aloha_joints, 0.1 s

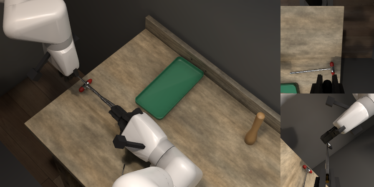R joints 4 0 1 145 95 88 163, 417 -53 1009, 0 100 2, 62 -2 79, 5. L joints 65 -22 -30 124 -11 75 -141, 395 144 1032, 0 0 -100, 0 100 0, 15. Camera 26 -536 2136, 36 37 -85, 71 -70 0
[1.130, -0.376, -0.529, 2.171, -0.194, 1.309, -2.456, 0.16, 0.068, 0.001, 0.024, 2.523, 1.658, 1.536, 2.850, 0.05]

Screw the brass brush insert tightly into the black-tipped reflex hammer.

[1.130, -0.378, -0.529, 2.171, -0.194, 1.307, -2.456, 0.00, 0.069, 0.007, 0.025, 2.519, 1.660, 1.540, 2.916, 0.00]
